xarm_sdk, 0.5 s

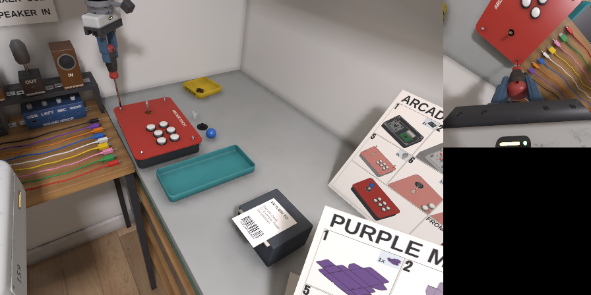R 430 496 231, 0 0 -100, -68 -74 -1, 31. Base. Camera 319 -346 554, 40 66 -63, 88 -48 6
arm.set_servo_cartesian([429.9, 496.5, 231.0, -179.7, 0.0, -42.7])
arm.set_gripper_position(239)
base.move(0.0, 0.0, 0.0)

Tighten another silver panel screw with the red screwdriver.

arm.set_servo_cartesian([429.8, 496.8, 223.6, -179.5, 0.0, -37.0])
arm.set_gripper_position(167)
base.move(-0.2, 0.0, 0.0)
